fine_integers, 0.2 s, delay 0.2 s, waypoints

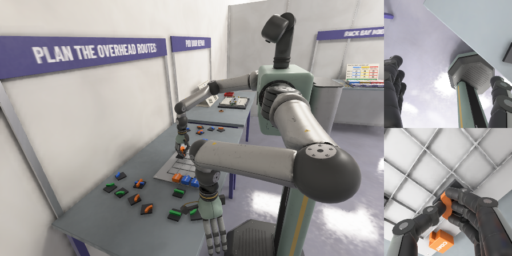R 578 -101 890, 5 2 -100, 77 63 5, 6, tips 0 -12 144, 23 5 145, 0 12 146, -23 5 145. L 276 462 963, -3 5 -100, 48 -88 -5, 126, tips 0 76 145, 23 -74 147, 0 -74 147, -23 -74 147. Base. Camera 182 893 1550, 28 -87 -41, -96 -28 -6
57821,-10064,89008,13336,28102,649,601,0,-1165,14382,2303,524,14539,0,1207,14650,-2303,536,14550,27634,46199,96250,-29946,-7626,289,12610,0,7574,14486,2303,-7407,14654,0,-7407,14654,-2303,-7407,14654,0,0,0

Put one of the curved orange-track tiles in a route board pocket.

57764,-9872,86808,13329,28101,645,0,0,815,13384,2303,-371,14139,0,-282,13969,-2303,-299,14180,27613,46167,96256,-29907,-7602,336,12610,0,7576,14485,2303,-7410,14652,0,-7410,14652,-2303,-7410,14652,3,3,0
